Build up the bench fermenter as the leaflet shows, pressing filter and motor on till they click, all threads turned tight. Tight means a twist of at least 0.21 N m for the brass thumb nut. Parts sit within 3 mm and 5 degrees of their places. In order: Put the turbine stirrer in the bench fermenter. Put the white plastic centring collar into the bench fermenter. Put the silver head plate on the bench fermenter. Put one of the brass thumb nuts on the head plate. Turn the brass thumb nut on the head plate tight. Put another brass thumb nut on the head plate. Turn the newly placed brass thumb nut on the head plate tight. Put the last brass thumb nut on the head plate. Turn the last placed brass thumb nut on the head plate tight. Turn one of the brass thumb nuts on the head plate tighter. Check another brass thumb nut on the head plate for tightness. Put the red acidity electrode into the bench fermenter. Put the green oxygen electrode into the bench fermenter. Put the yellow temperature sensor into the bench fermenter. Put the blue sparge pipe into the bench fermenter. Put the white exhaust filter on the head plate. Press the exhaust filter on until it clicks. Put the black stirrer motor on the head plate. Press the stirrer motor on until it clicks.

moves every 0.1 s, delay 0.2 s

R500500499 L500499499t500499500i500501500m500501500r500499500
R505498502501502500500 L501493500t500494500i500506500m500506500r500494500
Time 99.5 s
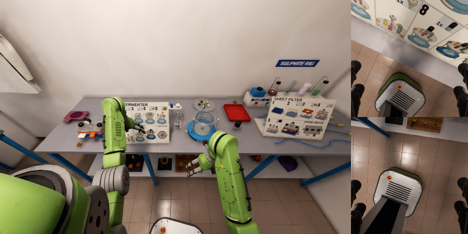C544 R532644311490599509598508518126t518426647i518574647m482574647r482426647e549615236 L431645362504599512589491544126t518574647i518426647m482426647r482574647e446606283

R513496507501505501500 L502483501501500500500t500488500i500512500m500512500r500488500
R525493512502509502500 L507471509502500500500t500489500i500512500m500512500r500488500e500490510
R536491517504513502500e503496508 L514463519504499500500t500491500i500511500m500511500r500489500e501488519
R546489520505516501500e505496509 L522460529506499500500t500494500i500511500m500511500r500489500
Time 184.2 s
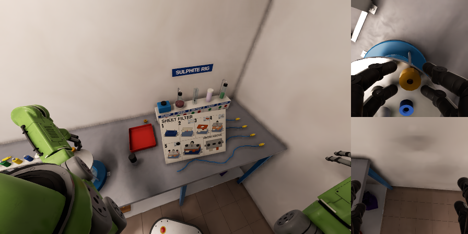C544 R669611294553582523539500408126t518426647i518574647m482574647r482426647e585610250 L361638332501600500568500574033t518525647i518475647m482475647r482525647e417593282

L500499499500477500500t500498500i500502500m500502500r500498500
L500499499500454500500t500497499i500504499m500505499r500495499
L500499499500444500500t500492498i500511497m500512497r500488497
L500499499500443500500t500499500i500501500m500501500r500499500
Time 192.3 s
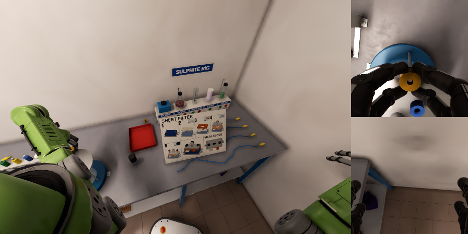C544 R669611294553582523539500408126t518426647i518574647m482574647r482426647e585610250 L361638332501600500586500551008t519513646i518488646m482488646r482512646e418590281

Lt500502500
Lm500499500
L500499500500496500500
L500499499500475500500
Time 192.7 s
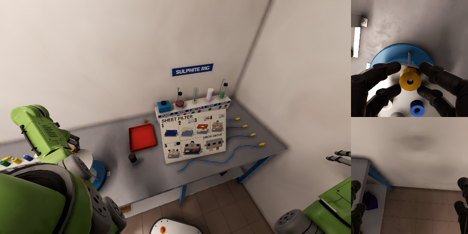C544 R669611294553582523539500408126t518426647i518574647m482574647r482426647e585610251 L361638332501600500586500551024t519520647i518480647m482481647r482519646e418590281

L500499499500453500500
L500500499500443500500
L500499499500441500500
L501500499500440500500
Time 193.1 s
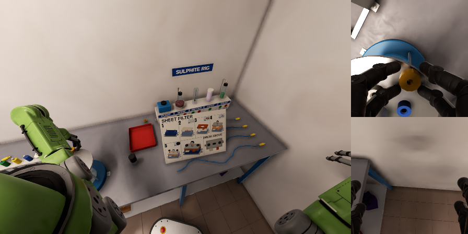C544 R669611294553582523539500408126t518426647i518574647m482574647r482426647e585610251 L361638332501600500555500584024t519520647i518480647m482480647r482520646e418592282

L500500499500440500500
L500500499499441500500e498505502
L500499499500441500500e499499501
L500499499500440500500e500498500
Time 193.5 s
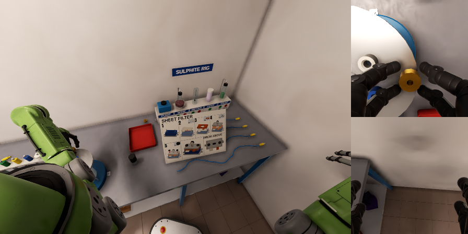C544 R669611294553582523539500408126t518426647i518574647m482574647r482426647e585610250 L362638332500600500460500592024t519520647i518480647m482480647r482520646e417598283

L500499498500440500500e499500500
L500499499500440500500e499501501
L500499499500440500500e499501501
L500499499500440500500e499499501
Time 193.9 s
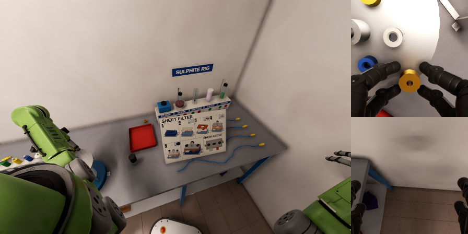C544 R669611294553582523539500408126t518426647i518574647m482574647r482426647e585610250 L361638332500600500408500538024t519520647i518480647m482480647r482520646e417597283

L500499499500440500500e499498500
L500500499500441500500e499499500
L501500499500440500500e499499500
L501499499500440500500e500501501
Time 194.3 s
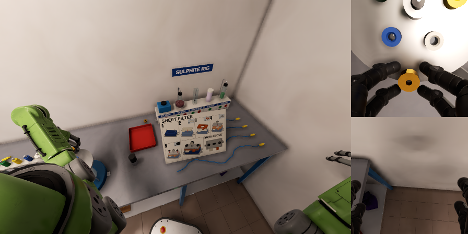C544 R669611294553582523539500408126t518426647i518574647m482574647r482426647e585610250 L361638332500600500411500453024t519520647i518480647m482480647r482520646e417598283

L500499499500440500500e499501501
L500500499500440500500e499500500
L500499499500440500500e499499500
L500499499500440500500e499500500
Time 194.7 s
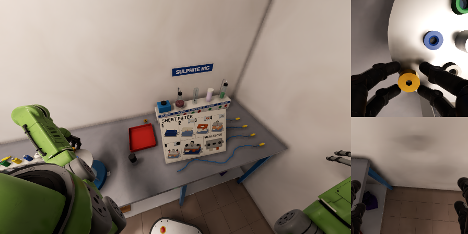C544 R669611294553582523539500408126t518426647i518574647m482574647r482426647e585610251 L361638332500600500480500402024t519520647i518480647m482480647r482520646e417598283

L500499499501440500500e499500500
L500499499501441500500e500500500
L500500498500440500500e500501500
L500499498500440500500
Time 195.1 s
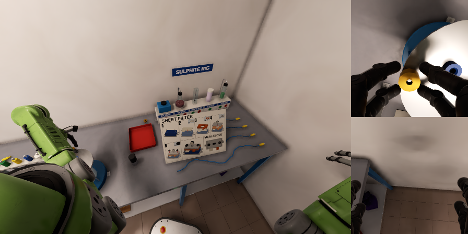C544 R669611294553582523539500408126t518426647i518574647m482574647r482426647e585610250 L362638332500600500570500429024t519520647i518480647m482480647r482520646e417597283

L500499499500440500500
L500500499500440500500
L500500499500445500500
L500500499500465500500
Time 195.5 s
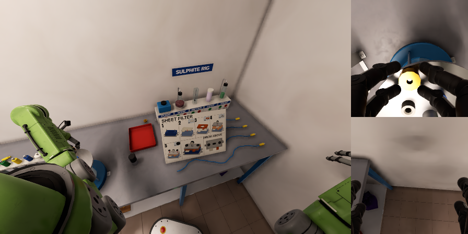C544 R669611294553582523539500408126t518426647i518574647m482574647r482426647e585610251 L361638332500600500600500498024t519520647i518480647m482480647r482520646e416600283

L500499499500487500500
L501499499500498500500
hold
Lt500497500i500504500m500503500r500498501
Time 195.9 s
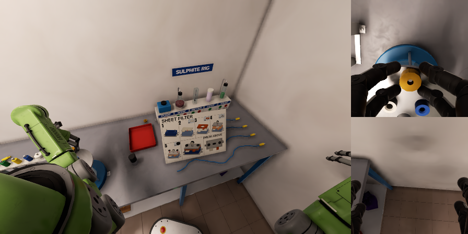C544 R669611294553582523539500408126t518426647i518574647m482574647r482426647e585610250 L361638332500600500592500540024t519520647i518480647m482480647r482520646e415603284

Lt500494500i500506500m500505500r500496501
Lm500505500r500495500
Lt500495500i500506500m500506500r500494500
Lt500495500i500505500m500506500r500494500
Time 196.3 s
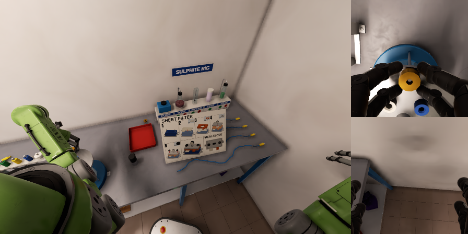C544 R669611294553582523539500408126t518426647i518574647m482574647r482426647e585610251 L362638332500600500592500540014t519515647i518485647m482484647r482517647e415603284

Lt500496499i500506498m500505498r500495498
Lt500488495i500517492m500516492r500483492
Lt500491496i500513494m500512494r500488494
L500499499500504500500
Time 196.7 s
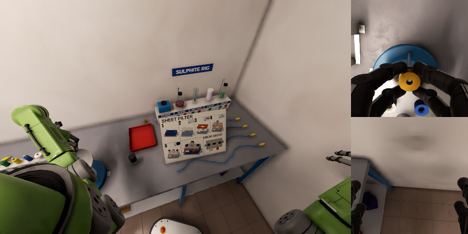C544 R669611294553582523539500408126t518426647i518574647m482574647r482426647e585610250 L362638332500600500592500539004t519510646i518491646m482491645r482509645e415603284

L500498498501524500500t499495498i500510496m500508497r500491497
L501498499501547500500r500492497
L501498499500558500500r500491497
L501498498500560500500t499494498i500512495m500509497r500490496
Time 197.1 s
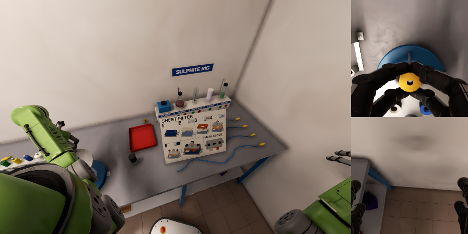C544 R669610294553582523539500408126t518426647i518574647m482574647r482426647e585610250 L362638332501600500600499506000t519507645i518493645m482494644r482507645e416601283

L500499498500559500500
L500499498501560500500i500511496m500508497r500491497
L501499498501560500500t499496499i500507497m500506498r500494498
L501499498500560500500t499498499i500505498m500503499r500496499
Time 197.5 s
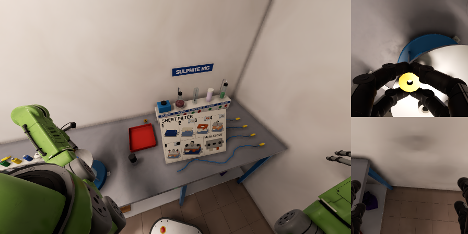C544 R669611294553582523539500408126t518426647i518574647m482574647r482426647e585610250 L362638332500600500576499435000t519507645i518493646m482494645r482507645e416598283

L500499499500560500500t499499499i500505498m500502499r500497499
Re500501500 L500499499500560500500t499500500i500504499m500501500r500499500e502486498
L501499498500559500500t500501500i500502499m500501500r500499500e502492499
L501500498500560500500i500501499m500500501r500499500
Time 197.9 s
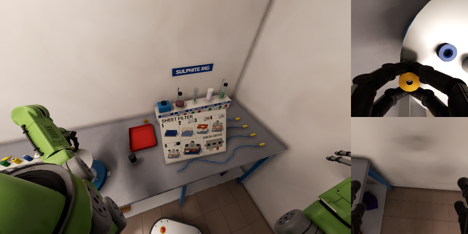C544 R669611294553582523539500408126t518426647i518574647m482574647r482426647e585610250 L361638332500600500488500401000t519507646i518492646m482493645r482507645e418593282

L500500498500560500500i500501499r500500501e500501500
Re498497499 L500499498500560500500i500502499e499504501
L501500498500560500500i500502500m500499500
L500500498500559500500t499500501e500499500
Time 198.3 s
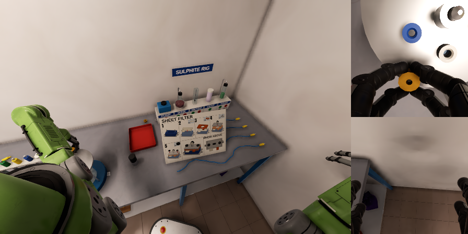C544 R669611294553582523539500408126t518426647i518574647m482574647r482426647e585610250 L361638332500600500416500446001t519508646i518491646m482493646r482508647e418592282

L500500498500560500500r500500499
L500500498500560500500e500499500
L500500498500560500500t500501500i500500499e500501501
L500500498500560500500m500499501e500502501
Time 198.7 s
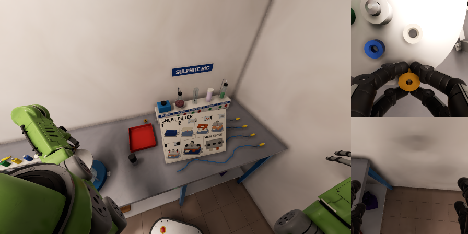C544 R669611294553582523539500408126t518426647i518574647m482574647r482426647e585610250 L361638332500600500402500520001t519508646i518491647m482492646r482508646e418591282

L500500498500559500500e500500500
L500500498500560500500t499499500i500502500m500499501e500500500
L500500498500560500500r500499500e500501500
L500500499501560500500e500502500
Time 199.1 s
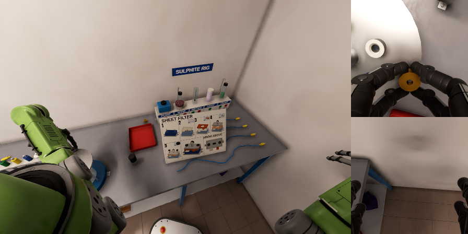C544 R669610294553582523539500408126t518426647i518574647m482574647r482426647e585609250 L362638332500600500463500593001t519508646i518491646m482493646r482509646e418591282

L500500499501560500500e500500500
L500500499500560500500e500499500
L500500499500560500500e500500501
L500500499500556500500
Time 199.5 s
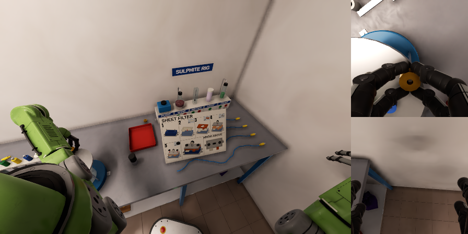C544 R669610294553582523539500408126t518426647i518574647m482574647r482426647e585609251 L362638332500600500537500593001t519508647i518491647m482493646r482509646e418591282

L500500499500535500500
L500500498500513500500
Lt500501500i500500499m500498500
hold
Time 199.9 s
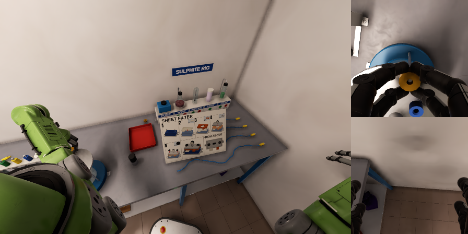C544 R669610294553582523539500408126t518426647i518574647m482574647r482426647e585609250 L361638332500600500585500552001t519508647i518491647m482493646r482509646e418590282

L500500499500500500500r500501500
Lt499503500i500498500m500496501r500503500
Lt499508500i500493501m500492501r500507500
Lt499510500i500490501m500489501r500510500
Lt500509500m500490500
Li500495500m500494500
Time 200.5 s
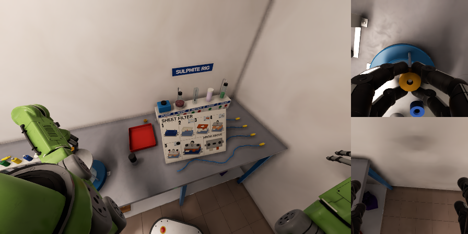C544 R669610294553582523539500408126t518426647i518574647m482574647r482426647e585609250 L361638332500600500586500551010t518513646i518487646m482488646r482513646e418590282

hold
hold
L500499499500496500500
L500499499500476500500
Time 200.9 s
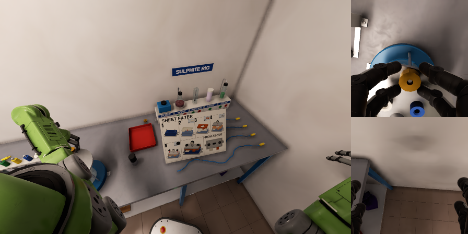C544 R669610294553582523539500408126t518426647i518574647m482574647r482426647e585609250 L361638332500600500586500551023t519520646i518481647m482480646r482519646e418590282

L500499499500454500500t500499500
L500500498500442500500
L500499498500440500500
L501499499500440500500
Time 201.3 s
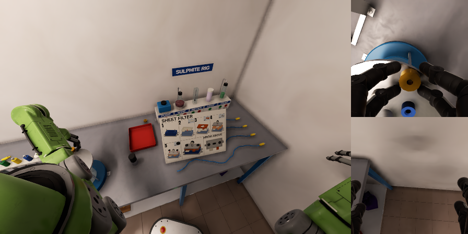C544 R669610294553582523539500408126t518426647i518574647m482574647r482426647e585609250 L361638332500600500555500584023t519520646i518481647m482480646r482520646e417593282

L501499499500440500500
L500500499500441500500e499505501
L500500499500441500500e500500500
L500500499500440500500e499499500
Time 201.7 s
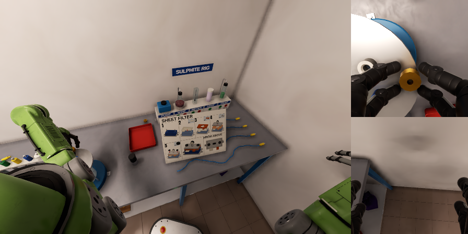C544 R669610294553582523539500408126t518426647i518574647m482574647r482426647e585609250 L362638332500600500481500598022t519519646i518481647m482480646r482520646e417597283

L500499499500440500500e500501501
L500499499500440500500e500500501
L500499499500440500500e500500501
L500500499500441500500e500499501
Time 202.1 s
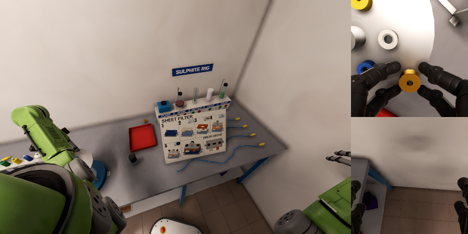C544 R669611294553582523539500408126t518426647i518574647m482574647r482426647e585610250 L361638332500600500412500548022t519519646i518481647m482480646r482520646e417597283

L501500499500441500500e500499501
L501499499500440500500e500499501
L500499499500440500500e500500501
L500499499500440499500e500500501
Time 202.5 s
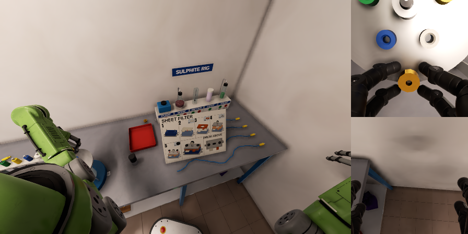C544 R669611294553582523539500408126t518426647i518574647m482574647r482426647e585610250 L362638332500600500411500454022t519519646i518481647m482480646r482520646e417597283

L500500499500440499500e500500501
L500500499500440500500e500500500
L500499499500440500500e501500500
L500499499500440500500e500500500
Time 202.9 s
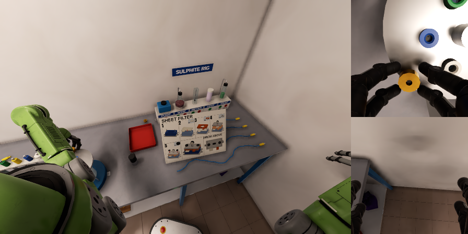C544 R669611294553582523539500408126t518426647i518574647m482574647r482426647e585609250 L362638332501600500480500402022t519519646i518481647m482480646r482520646e417597283

L500499499500441500500e500500500
L500499499500441500500e501501500
L500499499500440500500e501502500
L500499499500440500500
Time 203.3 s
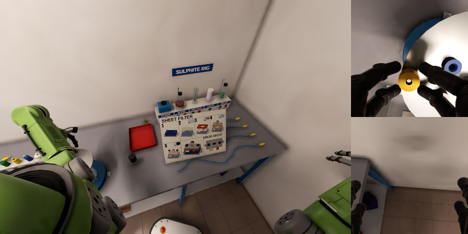C544 R669611294553582523539500408126t518426647i518574647m482574647r482426647e585610250 L362638332501600500553500415022t519519646i518481647m482480646r482520646e417597283

L500499499500440500500
L500500499500440500500
L500500498500444500500
L500499499500465500500
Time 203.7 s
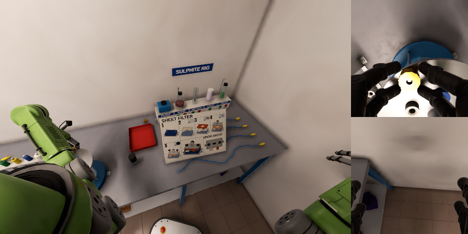C544 R669610294553582523539500408126t518426647i518574647m482574647r482426647e585609251 L362638332501600500599500487022t519519646i518481647m482480646r482520646e416599283

L500499499500487500500
hold
hold
Lt500498500i500503500m500502500r500498500
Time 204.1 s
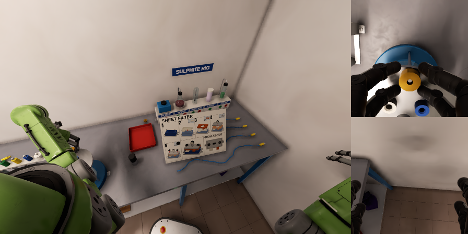C544 R669610294553582523539500408126t518426647i518574647m482574647r482426647e585609250 L361638332501600500592499540022t519519646i518481647m482480646r482520646e415602284

Lt500496500i500505500m500505500r500495500
Li500505500
Lt500496500i500505500m500505500r500495500
Lt500496500i500505500m500505500r500495500
Lt500496500i500504500m500505500r500495500
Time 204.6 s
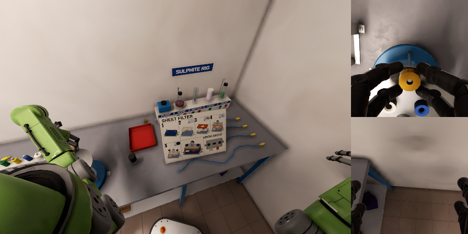C544 R669610294553582523539500408126t518426647i518574647m482574647r482426647e585609250 L362638332501600500592499540014t519515646i518485647m482484646r482515646e415602284

Lt500500501i500501500m500501500r500499500
Lt500494498i500511496m500510496r500490496
Lt500488494i500519490m500518491r500483491
Lt500491496i500513494m500512495r500489495
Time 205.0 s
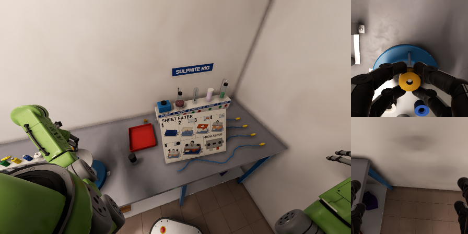C544 R669610294553582523539500408126t518426647i518574647m482574647r482426647e585609250 L362638332501600500592499540008t519513647i518488647m482488647r482511646e415602284

L500499499500504500500t500493496i500512494m500509495r500490495
L501498499500525500500t499493497i500514494m500512495r500487494
L501498499500547501500t499492497i500515493r500486494
Re500501500 L501498499501557500500i500516492m500513494r500485493e504488497
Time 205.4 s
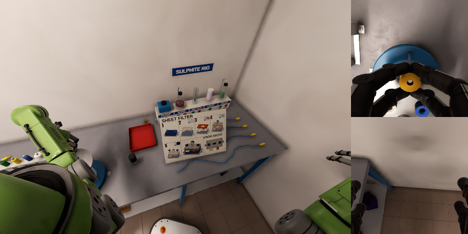C544 R669610294553582523539500408126t518426647i518574647m482574647r482426647e585609250 L362638332501600500593499538000t519507644i518493645m482494644r482507644e415602284

L501498498501559500500t499490496i500518491m500515493r500483492
L501498498501560500500i500517491
L501498498500560500500t499492496i500516492m500513493r500485493
L501498498500560500500t499494497i500513494m500511495r500488495
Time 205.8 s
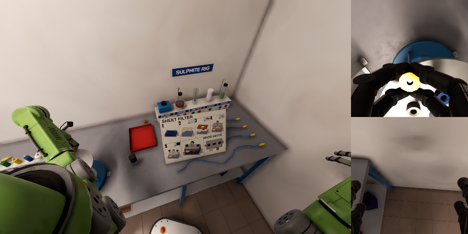C544 R669611294553582523539500408126t518426647i518574647m482574647r482426647e586611250 L362639332500600500588500453000t519506644i518493645m482495644r482507644e417599282

L500498498500559500500t499496499i500510496m500508497r500491497
L501499498500560500500t499498499i500509497m500506498r500493498
L501499498500560500500t499499499i500507497m500504498r500495498
L500499498500560500500t500499500i500504498m500503499r500496499
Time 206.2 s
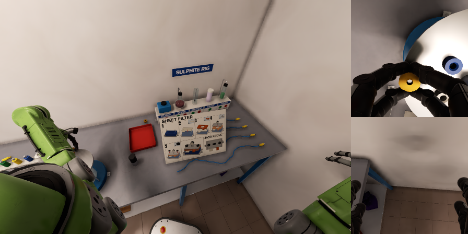C544 R669611294553582523539500408126t518426647i518574647m482574647r482426647e585611250 L362639332500600500521500402000t519506645i518493646m482494645r482507645e418594282

L500499498500560500500t499500500i500503498m500501499r500498499e500498500
Re498498500 L500499498500560500500i500502499m500501500r500499499e500503501
L500499498500559500500t499501501m500500501r500499500
L500499498500559500500i500501500m500500501r500500501e500499500
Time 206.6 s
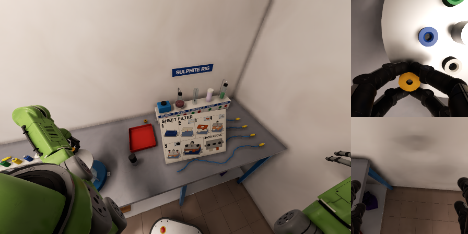C544 R669611294553582523539500408126t518426647i518574647m482574647r482426647e585610250 L361639332500600500446500416000t519507645i518492646m482493645r482507646e418592281

L500499498500560500500t500502501m500499501e499502501
L500500498500561500500i500501500m500499500r500501500
Re500499501 L501500498500560500500e500500500
L500500498500560500500i500500499e499501501
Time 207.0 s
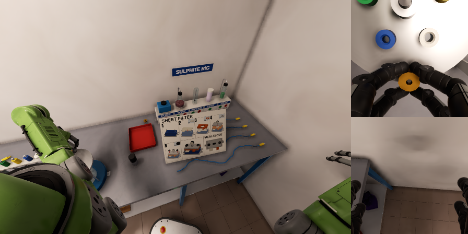C544 R669610294553582523539500408126t518426647i518574647m482574647r482426647e585609250 L361638332500600500400500498001t519508646i518491646m482493646r482508646e418591281

L500500498500560500500t499500500i500503500m500499501r500499500e499500501
L500500498500560500500e500499501
L500500498500560500500e500501501
L500500499500559500500t500501500i500499499m500498500r500500499e499502501
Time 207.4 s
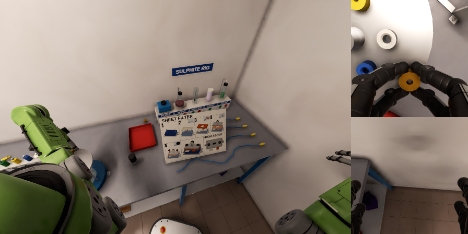C544 R669610294553582523539500408126t518426647i518574647m482574647r482426647e585609250 L362638332500600500427500568001t519508646i518491646m482493645r482509646e418591281

L500500499500559500500e500500500
L500500499501560500500e500500500
L500500499501560500500t499500500i500502500m500499501r500498500e500501500
L500499499500561500500t499498500i500505499m500502500r500496500e500500500
